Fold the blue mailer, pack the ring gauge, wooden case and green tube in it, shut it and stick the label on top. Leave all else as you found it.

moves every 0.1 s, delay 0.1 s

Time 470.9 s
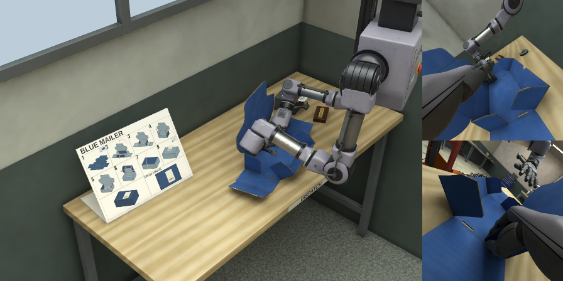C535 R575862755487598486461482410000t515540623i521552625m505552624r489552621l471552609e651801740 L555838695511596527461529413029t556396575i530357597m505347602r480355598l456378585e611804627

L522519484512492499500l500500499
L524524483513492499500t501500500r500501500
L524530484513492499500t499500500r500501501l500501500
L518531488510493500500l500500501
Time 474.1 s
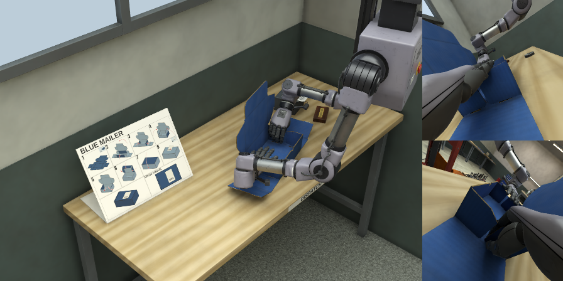C535 R575862755488598487461483410000t515537623i521553625m505552624r489552621l471552609e651801740 L554863697532584543475551418029t557396574i530357597m505347602r480355598l456379585e597802630

R500496499i500501500m500501500r500502500
R500494499t500498500i500502500m500502500r500503500l499503500 Lt501501500l501502503
R501489499t500493500i501510500m500508500r499508500l498508500 Lt500500501
R502484499t500489500i501512500m500512501r499513500l497513500 Ll501502504
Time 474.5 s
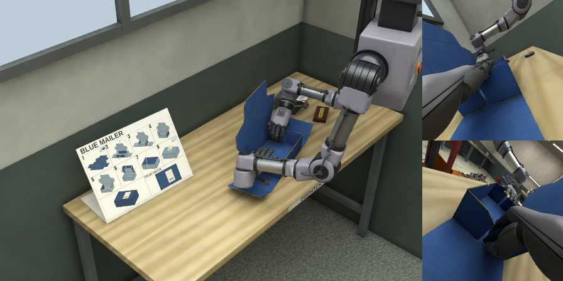C535 R574859755488598487461483410004t515535624i521555625m505554624r489555622l470555609e651802739 L554863697532584543475551418029t557396574i530357597m505347602r480355598l456379585e597802630

R506475498t500488500i501514500m500513501r499509500l498510500 L504508497l501503504
R510467498500501501500t500488501i501512501m500513502r499510500l498512500
R512462504500504500500t500491501i501510501m500511501r499510500l498511500
R515461512499508497500t500495500r499510500 Lt501500500l501503505
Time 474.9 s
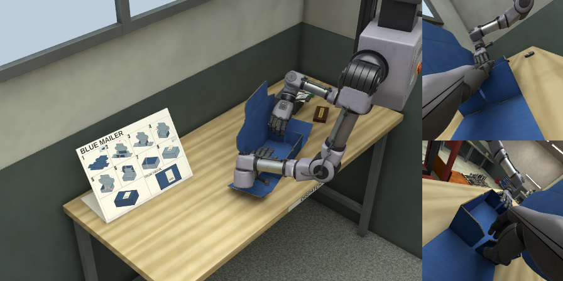C535 R576849754487598487460483410031t515523624i522569625m505568625r488566622l468568609e654802738 L553862697532584543474551418029t557397574i530357597m505347602r480355598l456379586e597802630

R521475524498507496500 Lt501500500
R528492535499504496500 Lt499500500l501503504
R532502542501502497500 Lt501500500l501503504
R531504544502501497500 Lt500501500l501504504
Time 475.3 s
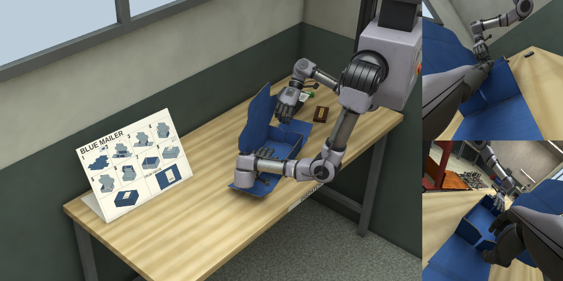C535 R585838763490599487452484414042t515518624i523575626m505576626r487576622l466576609e665802748 L554862697531584544474552419029t556396574i530357597m505347602r480355598l455377584e597802629

R529505543502501497500 Lt501500500l501504505
R528506543503501497500 Ll501502503
R528510542504501497500 Lt500500501l501503503
R525515541504500498500 Lt500500501l501503504
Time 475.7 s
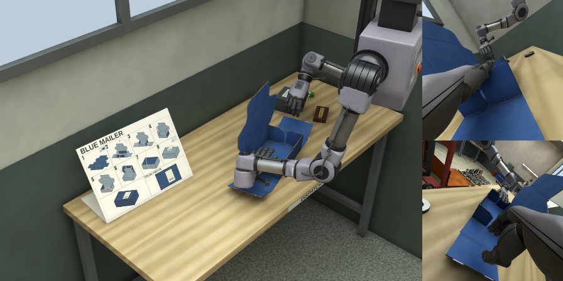C535 R600841784495599491450490414042t515518624i523575626m505576626r487576622l466576609e680795769 L554862697531584544474552419029t556396574i530357597m505347602r480355598l455376583e597802629

R521524538505500498500 Lt501501500l501505505
R517532533505500497500 Lt502501500l501504505
R513531523504500497500 Lt501501500l501503503
R510525515504500498500 Ll501504503
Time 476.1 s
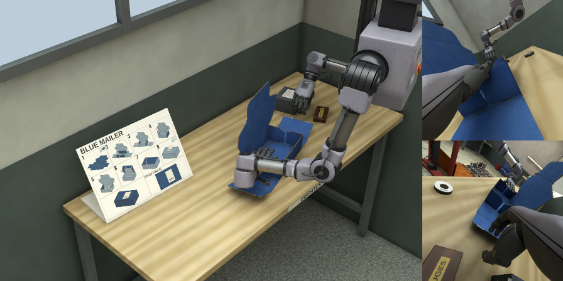C535 R608851798498600497449496414042t515518624i523575626m505576626r487576622l466576609e681792774 L554862697531585544474552418029t555396574i530357597m505347602r480355598l456378585e597802629

R506514508 Ll502507506
Ll502508507
Ll501504503
Ll500501500
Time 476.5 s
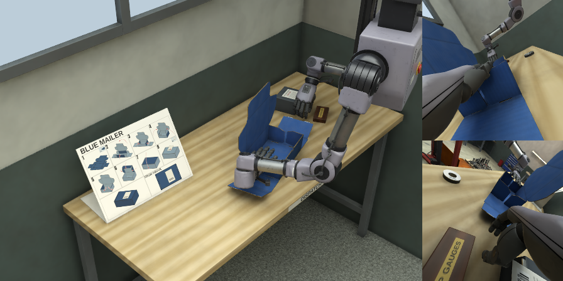C535 R610857803500600500449500414042t515518624i523575626m505576626r487576622l466576609e679792774 L554862697531585543474551418029t554396574i530357597m505347602r480355598l456381588e597802629

R502501499 Lt503501501
Ll500500501
Lt501500500l500499500
Lt502501500
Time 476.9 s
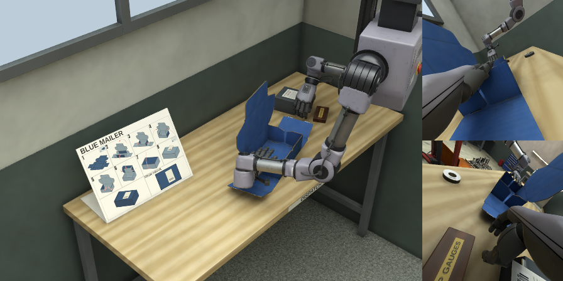C535 R610857803500600500449500414042t515518624i523575626m505576626r487576622l466576609e679792773 L553863697532585543475551418029t556396575i530357597m505347602r480355598l456379585e596802630

hold
hold
R502501501
Ll501502503
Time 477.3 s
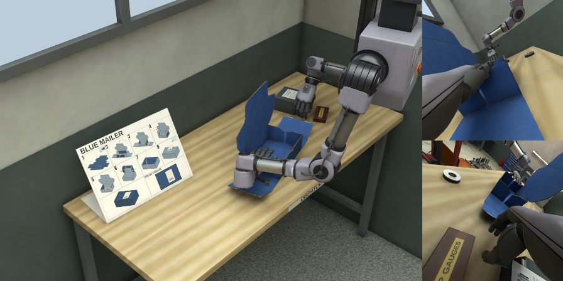C535 R610857803500600500449500414042t515518624i523575626m505576626r487576622l466576609e679792773 L554863697532585543475551418029t555396574i530357597m505347602r480355598l456377584e596802630

R501500500 Lt501500500
Ll501503504
R501504497501500499500 Lt501501500l501503505
R500511494502501499500 Lt501501500l501504505
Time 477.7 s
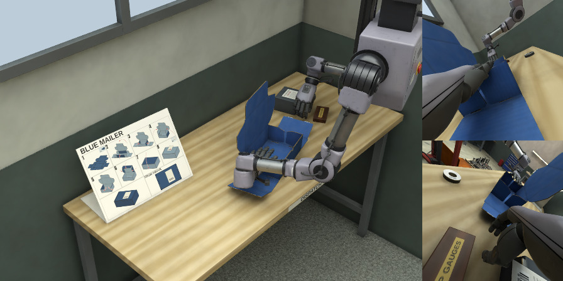C535 R611858803500600501449501414042t515518624i523575626m505576626r487576622l466576609e679793773 L554863697532585543475551418029t556396574i530357597m505347602r480355598l455377583e597802630

R498513490 Ll501506507
R497506488499500500500 Lt501500501
R496497489495500502500
R496490490490500506500
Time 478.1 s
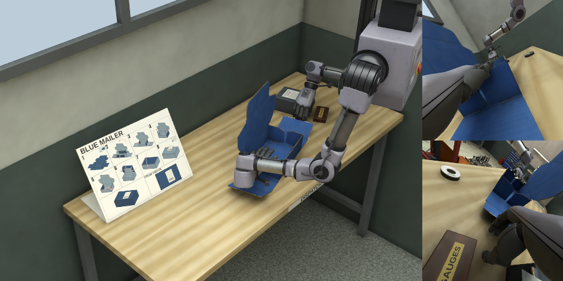C535 R609861798500600500448500414042t515518624i523575626m505574625r487576622l466576609e678794770 L554862697531585543474551418029t556396574i530357597m505347602r480355598l456379586e597802629

R495487490486500508500 Lt501501500
R495488490486500508500
R496491491488500507500m500503500 Lt502501500
R497493491489500506500 Lt504502500l501503504
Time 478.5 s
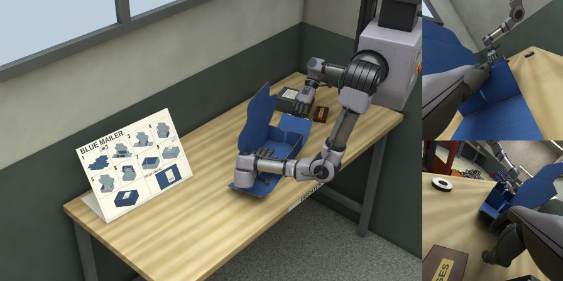C535 R606856794489598482450479416042t515518624i523575626m505574625r487576622l466576609e679792774 L554862697531584543474552418029t555396574i530357597m505347602r480355598l456379586e597802629

R497493491489500506500 Lt505502500
R497493491489500506500 Ll501503504
R496493490489500506500 Lt505502500l501503504
R495493488489500506500 Ll501503503
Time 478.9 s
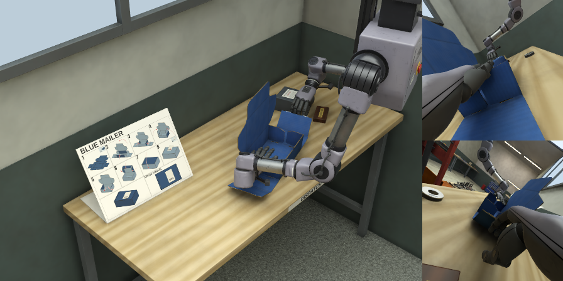C535 R604853790481593468452463421042t515518624i523575626m505575625r487576622l466576609e679791776 L554862697531584544474552418030t557397574i530357597m505347602r480355598l456378585e597802629

R492490483489500506500 Lt502501501
R487485475489500506500 Lt500500501l501504505
R485483471490500506500 Lt498500501
R486486471490500506500 Lt495499500l501504505
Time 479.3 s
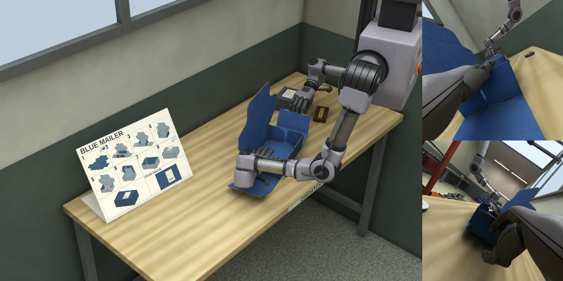C535 R599847780471583452457444429042t515518624i523575626m505575625r487576622l466576609e678792774 L553862697530584544474552419031t559398574i530357597m505347602r480355598l456377585e597802629

R487491472489500506500m500502501 Lt494498500l501504504
R486495472488500506500 Lt495498500
R486499470489500506500
R485502470492500505500m500499500 L505510497t497499500l501505505
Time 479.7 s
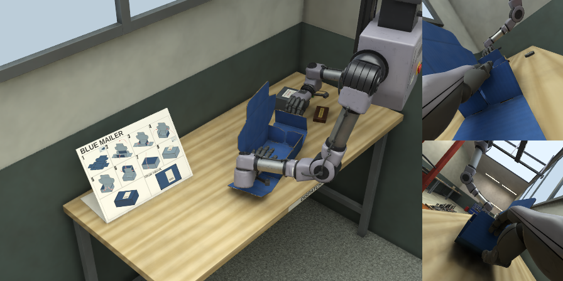C535 R593842769465573441462431438042t515518624i523574625m505577626r487576622l466576609e675795770 L553862697530585544474552419029t554396574i530357597m505347602r480355598l455377584e597802629

R486503471495500503500 Lt496499500l501504504
R487503474499500500500i500501500 Ll501505504
R489503477504500497500 Ll501504503
R491502479510500494500t500500501 Ll501503502
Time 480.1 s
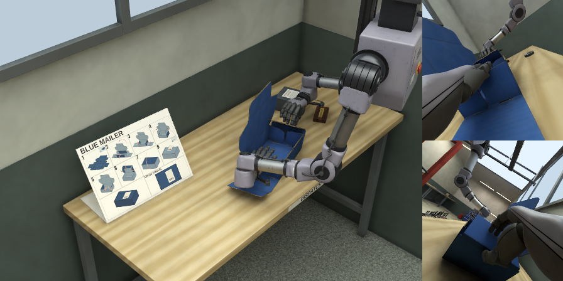C535 R585843756462567436465425443044t515518624i523575626m505577626r487576622l466576609e671799760 L554862697530585544473552419028t550395574i530357597m505347602r480355598l456378586e597802629

R492501482514500492500t500501501m500498500 Ll501502501
R494502486515500492500m500498500 Ll501502500
R495503488515500491500t500503500m500498499 Ll500501500
R496505491515500491500t500504500m500498499 Ll500501499
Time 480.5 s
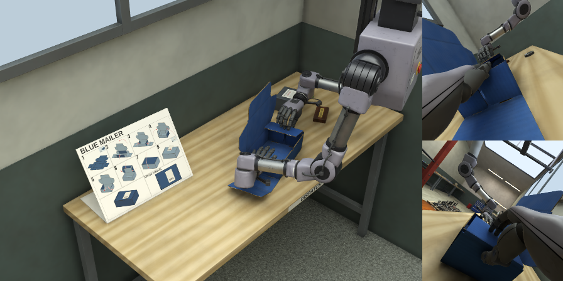C535 R582844750470582451458443430045t515517625i523576626m505577626r487576622l466576609e670802750 L554863697530585544474552418027t548394574i530357597m505347602r480355598l456378585e597802629

R497507495515500492500 Ll501502500
R497509497515500493500m500497500
R495511499515500495500m500497500 L503505498l501502501
R493515501517500496500m500497500 L502504499l500500501
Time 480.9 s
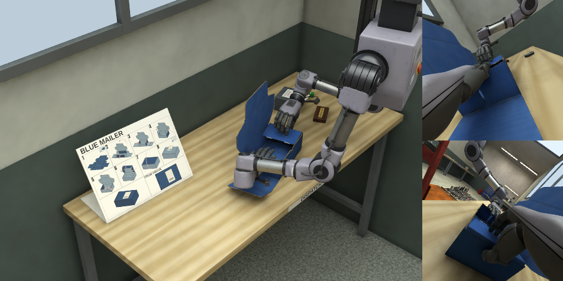C535 R580847749481593470452464420042t515519625i523576626m505576625r487576622l466576609e664803740 L554863697532585543475551418027t548394574i530357597m505347602r480355598l456379584e596802630

R492518504518501497500t500499500 L500502499499500500500l500500502
R493520506518502498500 L499499500499500501500
R493519507516500499500i500499500 L499498500500500501500
R494517507512495502500m500499500 Lt501500501l501501502
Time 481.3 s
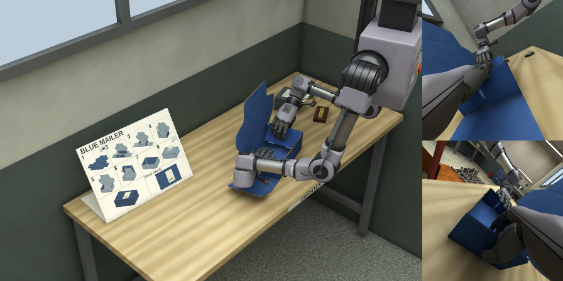C535 R577855751484599494450487414042t515519625i523576626m505574625r487576622l466576609e658803730 L553862697531585542474550417027t549394574i530357597m505347602r480355598l456378584e596802630

R494512505507494503500 L500500500t502500501l501501502
R498507503503496502500 Ll501501502
Lt503501500
Lt505502499l501502502
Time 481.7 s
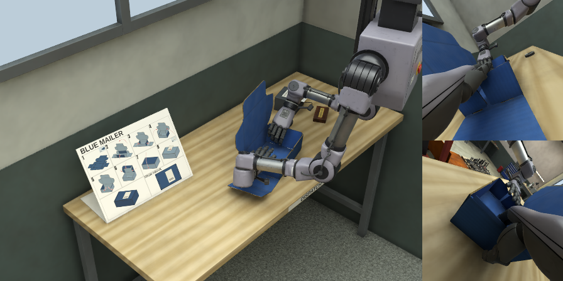C535 R575859753481598502456493410042t515519625i523577626m505575625r487576622l466576609e656803729 L553862697531585542474551418028t552395575i530357597m505347602r480355598l456379586e596802630

Ri500497499m500499500 Lt504501499l500501502
Rt500504499i500499499m500500501r500497500l501496500 Lt502500499
Rt500506500i500499500m500500501r500495500l501494500
Ri500501500m500499500 Lt499500500l500499500
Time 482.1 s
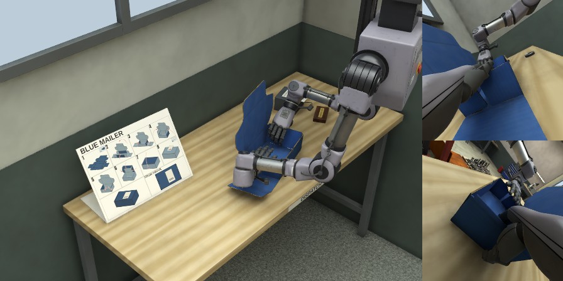C535 R575859753481598502457493410041t515520624i523577625m505576626r487575622l466574609e656803730 L553862697531585543474551418029t556396574i530357597m505347602r480355598l456379586e596802629

Rt500504500m500499499r500495500l501495500 Lt501500500
Rt500505500r500500499l501495500 Lt500500501l500499499
Rt500505500r500501500l501495500 Ll501501501
Rt500504500m500499500l501496500
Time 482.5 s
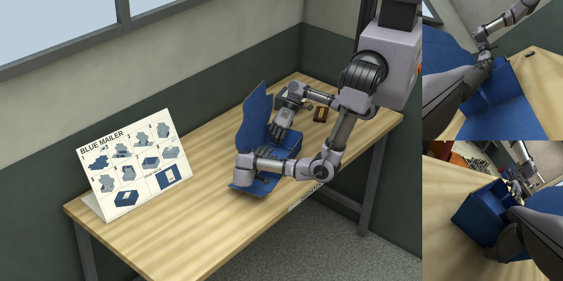C535 R575859753481598502457493410036t515527625i523578625m505576625r487573621l468567609e656803730 L553861697530585543474551418029t557396574i530357597m505347602r480355598l455376584e596802629

Rt500505500m500499500l501496500 Lt498499500
Rm500499500l500501500 Lt500500499l501501502
Rt500504500l500501500
Rt501508497i500495500m500497499r500498500l499507500
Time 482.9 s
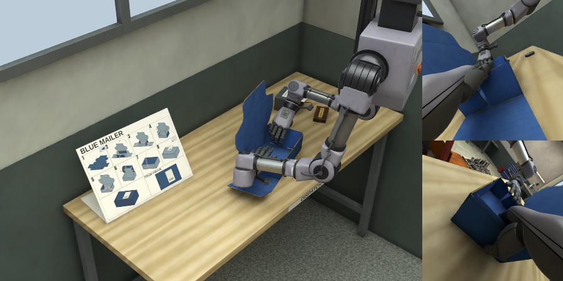C535 R575859753481598502456494410032t515531625i523579625m505576625r487573622l468566609e656803730 L553862697531585543474551418029t555396574i530357597m505347602r480355598l455376584e596802629

Rt502518493i499489499m500494499r500497499l499505500 Ll501503503
Rt503527488i499483497m500490497r500495499l499505500 Lt500500501l501504504
Ri499485497m500491498r500495499
Ri499486497m500492498l500498500 Ll500501501
